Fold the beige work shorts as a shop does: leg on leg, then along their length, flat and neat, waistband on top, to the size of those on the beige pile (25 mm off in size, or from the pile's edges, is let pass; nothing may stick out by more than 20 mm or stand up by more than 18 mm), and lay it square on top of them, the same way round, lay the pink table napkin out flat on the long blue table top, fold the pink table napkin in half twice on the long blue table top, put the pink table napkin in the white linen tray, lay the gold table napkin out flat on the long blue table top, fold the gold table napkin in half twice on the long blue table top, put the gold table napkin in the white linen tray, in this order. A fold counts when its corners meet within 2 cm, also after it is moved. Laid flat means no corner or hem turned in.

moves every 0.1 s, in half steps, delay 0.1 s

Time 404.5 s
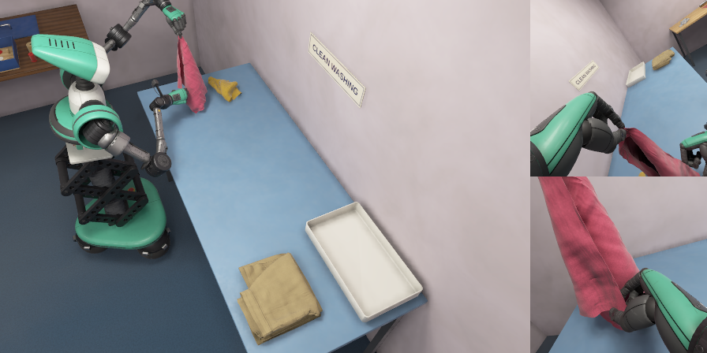C551 R394846681494551586597483517000t515536624i516558624m507544574r490540565l479539559e383851554 L401769689526593474435537566000t514459623i517446625m507455563r490457556l478459551e316792723

Rt501510497i502491497m500500498r500500498l500500499
Rt500501500i500498500m499500500r500500501l500500501
Rt500504499i500496499r500501500l500500499
Rt501508497i501492497m500500497r500501498l500500498
Rt501513495i502488495r500500497l501500497
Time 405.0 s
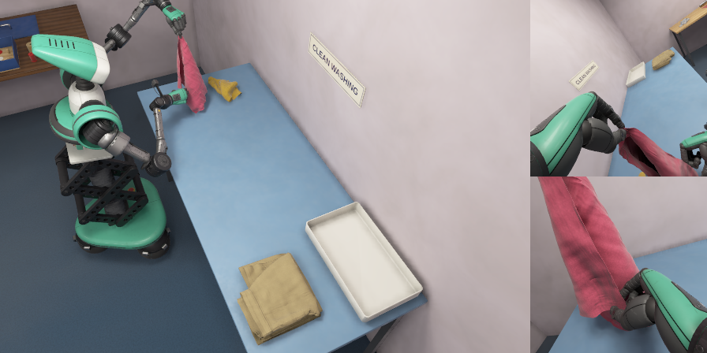C551 R394846681494551586597483517000t516539623i516556624m506544574r490540566l479539559e383851554 L401769689526593474435537566000t514459623i517446625m507455563r490457556l478459551e316792723

Rt501513495i502488495r500500497
Rt502522490i504479489m500500497r500500497l501501497
Rt504528486i506473485m500500497r500500497
Rt504529485i506472484m500500497r500500497l500500498
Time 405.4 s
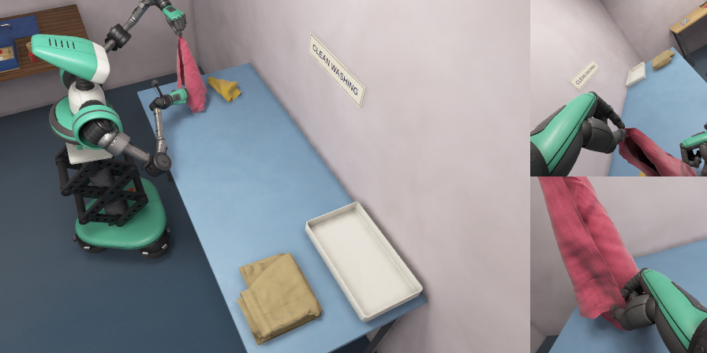C551 R394846681494551586597483517000t516540623i516554624m506544570r490541562l479539556e383851554 L401769689526593474435537566000t514459623i517446625m507455563r490457556l478459551e316792723

Rm500500497r500500497l500500498
Rm500500497l500500498
Rt504529485i506471484m500500497r500501497l500501498
Rm500500497
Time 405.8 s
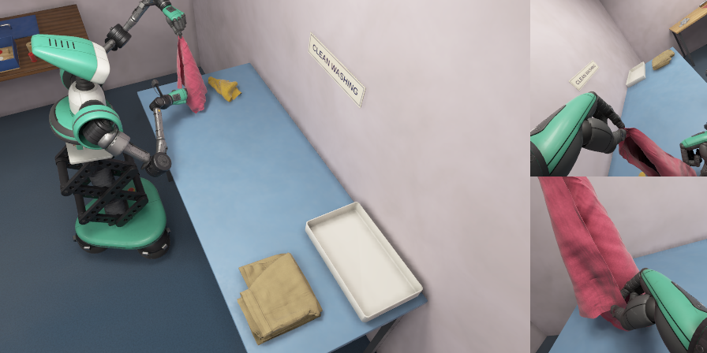C551 R394846681494551586597483517000t516541623i516555624m506544565r490541558l479540552e383851554 L401769689526593474435537566000t514459623i517446625m507455563r490457556l478459551e316792723

Rm500501498l500501499
Rt504530485m500501498r499501499l500501499
hold
Rr500501499
R501498492498500498500i506470483r500501499
R505494484496500498500t504530484
R512490471492500497500 L500500498500500502500
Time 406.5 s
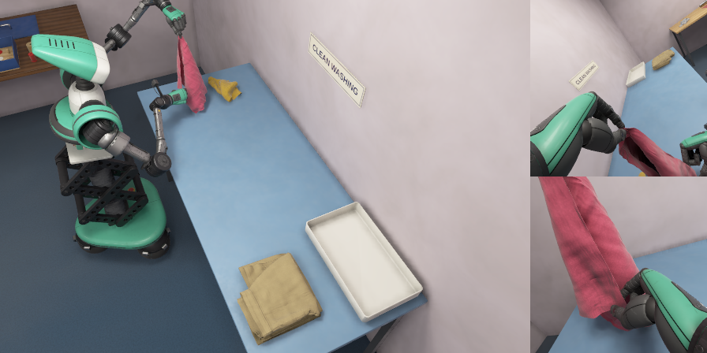C551 R394846680494551586597483517000t516541623i516555625m506545563r490542556l478541551e383851554 L401769689526593474435537566000t514459623i517446625m507455563r490457556l478459551e316792723

R518488461490502495500
R521482451488500495500e519468461
R524478444484500493500e523460454 L500500500
R526474442481500491500e523458454
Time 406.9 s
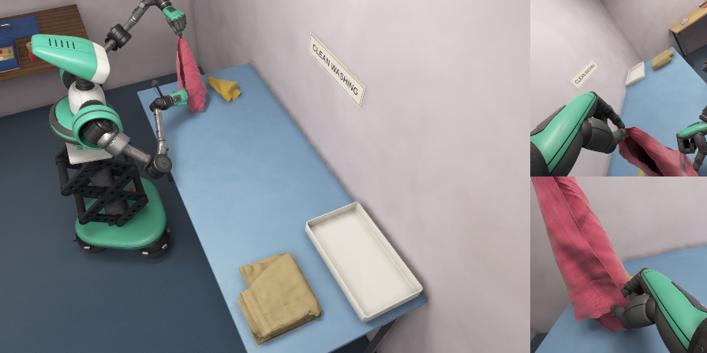C551 R397844673496557582597481517000t516541623i517555625m506545563r490543556l478541551e386847548 L401769689526593474435537566000t514459623i517446625m507455563r490457556l478459551e316792723

R524472442482500493500e519460457 L500502500502498502500
R524468444484500493500e517458459 L502502500
R524466444483500491500 L502502500
R525464446481500491500 L502502500
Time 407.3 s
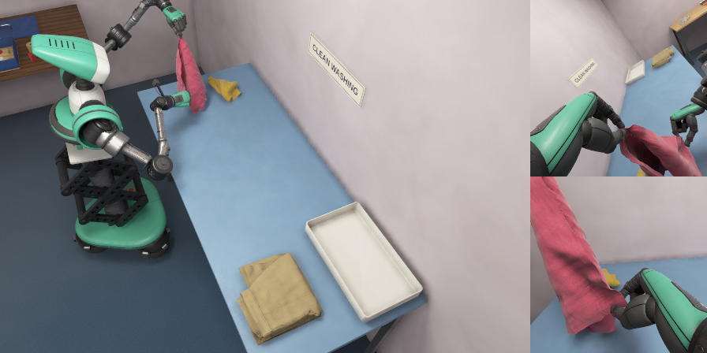C551 R403838660500567574596478520000t516541623i517555625m506545563r490543556l478541551e390838539 L401770689525593475434536566000t514459623i517446625m507455563r490457556l478459551e316792723

R523462448482500493500 L500502500
R523458450481500491500 L500504500500500502500
R523458450479500491500 L502506502502500502500
R523454454479500491500
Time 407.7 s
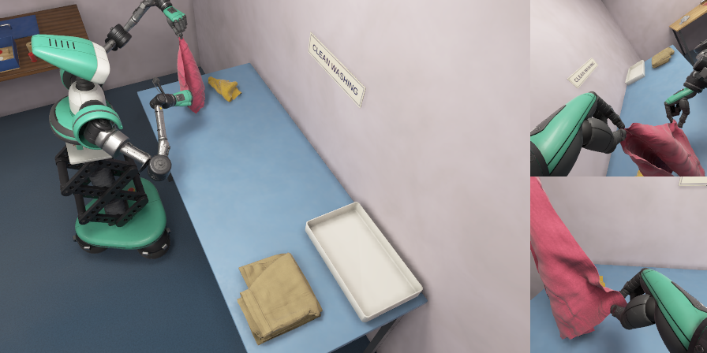C551 R408831649505576565594475523000t516541623i517555625m506545563r490543556l478541551e392829531 L402771689525594475434535566000t514459623i517446625m507455563r490457556l478459551e316792723

R521452457479500491500e509452481 L502504500502500502500
R521450459477498491500 L502506502
R524446462475498492500 L502506502502500502500
R526446468475500492500 L502508504502500502500
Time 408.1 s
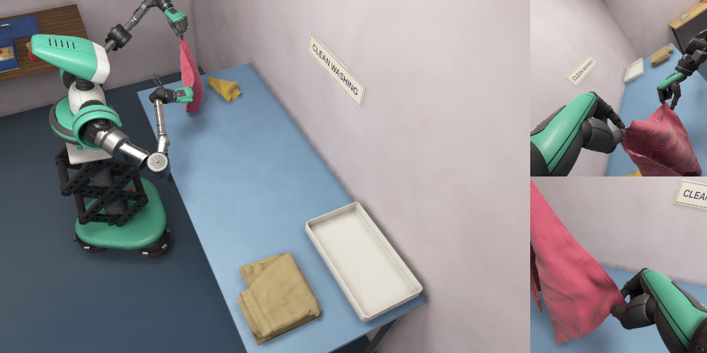C551 R412823640509584554593473526000t516541623i517555625m506545563r490543556l478541551e393819527 L402772689523594476433534566000t514459623i517446625m507455563r490457556l478459551e317792723

R528444474475500492500 L504508504502500504500
R529442478475500492500 L504508504502500504500
R529442478477500491500 L502508504504500502500
R529440482479500491500 L502508504
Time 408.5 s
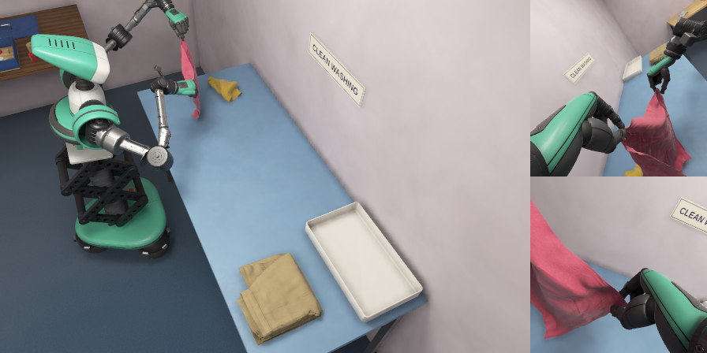C551 R418812633514591539591473532000t516541623i517555625m506545563r490543556l478541551e397811530 L403773690521595477432531567000t514460623i517446625m507455563r490457556l478459551e317792722

R531440484479500491500 L502508504502500502500
R531440488479500491500 L502508504
R531440488479500491500 L502510504502500502500
R530438492482500493500e508452528 L502510506502500502500
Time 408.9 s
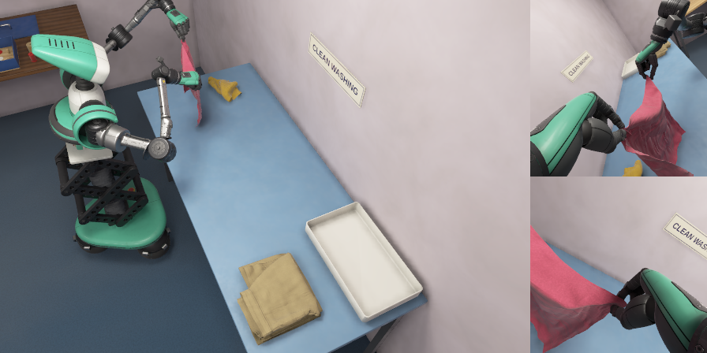C551 R426798628520595522589473536000t516541623i517555625m506545562r490543556l478541551e399804536 L403776691520596479432529567000t514460623i517446624m507455563r490457556l478459551e318792722

R530438492482500493500 L502510506502500504500
R528442494484500493500 L502508506
R524450496486500493500 L502508504502500502500
R518462499488500495500 L502508504
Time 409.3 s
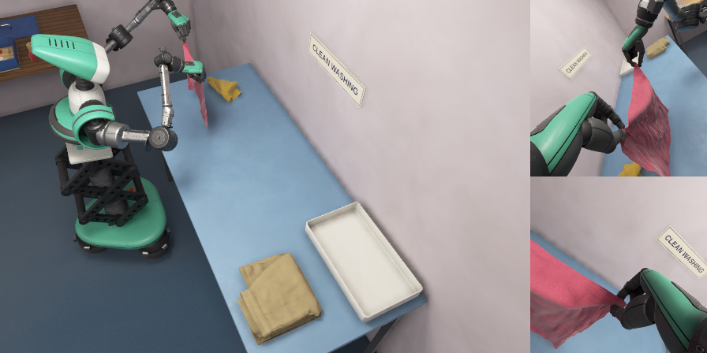C551 R432785626524597509588474540000t516541623i517555625m506545562r490543556l478541551e401794542 L404778692519596481432527568000t514460623i517446624m507455563r490457556l478459551e318792722

R512472499492500497500
R506484500496500498500 L500502502
hold
hold
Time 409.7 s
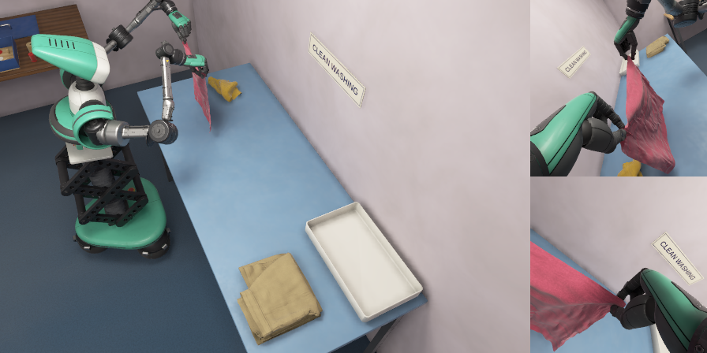C551 R435779625527596503587475542000t516541623i517555625m506545562r490543556l478541551e401790545 L404779693518597481431526568000t514460623i517446624m507455563r490457556l478459551e318793722

hold
hold
hold
hold
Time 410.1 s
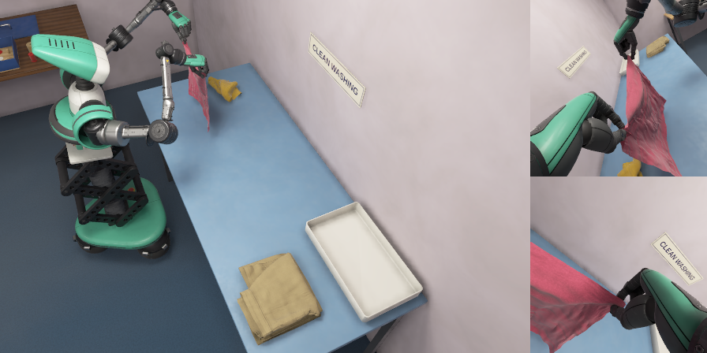C551 R435779625527596503587474542000t516541623i517555625m506545562r490543556l478541551e401790545 L404779693518597481431526568000t514460623i517446624m507455563r490457556l478459551e318793722

hold
hold
hold
hold
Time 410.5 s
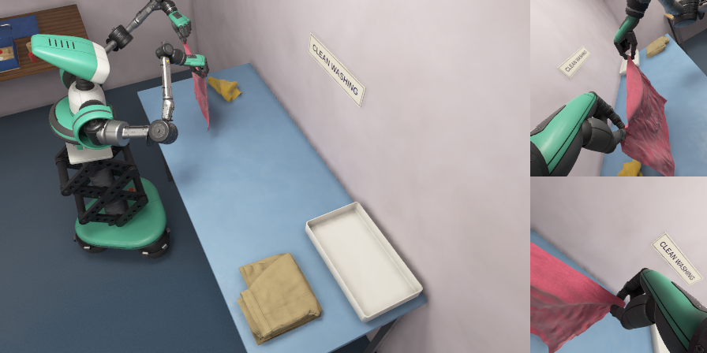C551 R435779625527596503587474542000t516541623i517555625m507545562r490543556l478541551e401790545 L404779693518597481431526568000t514460623i517446624m507455563r490457556l478459551e318793722

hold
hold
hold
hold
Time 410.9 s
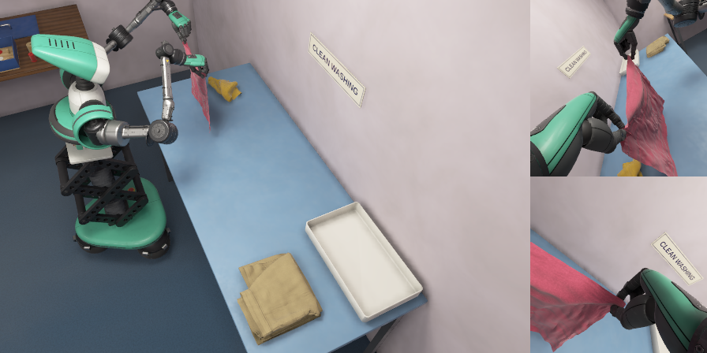C551 R435779625527596503587474542000t516541623i517555625m506545562r490543556l478541551e401790545 L404779693518597481431526568000t514460623i517446624m507455563r490457556l478459551e318793722

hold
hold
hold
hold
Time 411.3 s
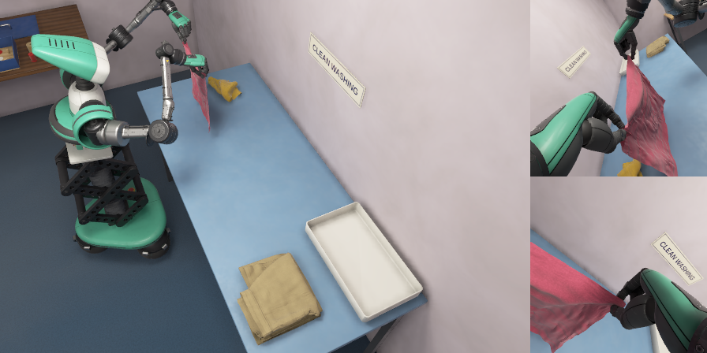C551 R435779625527596503587474542000t516541623i517555625m506545562r490543556l478541551e401790545 L404779693518597481431526568000t514460623i517446624m507455563r490457556l478459551e318793722

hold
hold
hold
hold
